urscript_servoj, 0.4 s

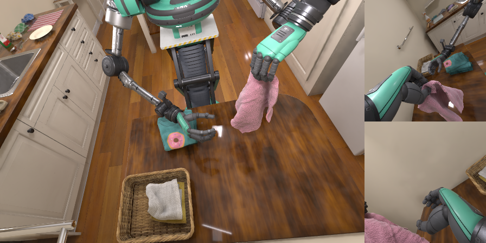R joints 27 33 -57 89 36 12 94, 509 31 1006, 13 99 1, 99 -13 1, 45, tips 15 17 124, 21 76 126, 4 77 125, -13 77 122, -28 79 110. L joints 40 36 -8 105 80 -100 -32, 459 196 1159, 3 -10 -99, -37 92 -10, 0, tips 20 -44 122, 22 -58 126, 3 -54 125, -13 -49 122, -27 -51 109. Torso joints 373. Base. Camera 853 16 1556, -56 -13 -82, 7 98 -20
servoj([0.4697, 0.5771, -0.9940, 1.5554, 0.6283, 0.2075, 1.6359]) # right
rq_move(136) # right
set_thumb([0.015, 0.017, 0.124]) # right
set_index([0.021, 0.076, 0.126]) # right
set_middle([0.004, 0.077, 0.125]) # right
set_ring([-0.013, 0.077, 0.122]) # right
set_little([-0.028, 0.079, 0.110]) # right
servoj([0.6921, 0.6276, -0.1465, 1.8316, 1.3921, -1.7452, -0.5555]) # left
rq_move(255) # left
set_thumb([0.020, -0.044, 0.122]) # left
set_index([0.022, -0.058, 0.126]) # left
set_middle([0.003, -0.054, 0.125]) # left
set_ring([-0.013, -0.049, 0.122]) # left
set_little([-0.027, -0.051, 0.109]) # left
set_torso([0.373])
set_base([0.000, 0.000, 0.0000])

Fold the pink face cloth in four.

servoj([0.6149, 0.5770, -1.1343, 1.4629, 0.6201, 0.2665, 1.7440]) # right
rq_move(138) # right
set_index([0.021, 0.077, 0.126]) # right
set_middle([0.004, 0.077, 0.126]) # right
servoj([0.7843, 0.6887, -0.2701, 1.7275, 1.5661, -1.7541, -0.7370]) # left
set_thumb([0.020, -0.074, 0.105]) # left
set_index([0.020, -0.035, 0.116]) # left
set_middle([0.004, -0.044, 0.120]) # left
set_ring([-0.013, -0.050, 0.122]) # left
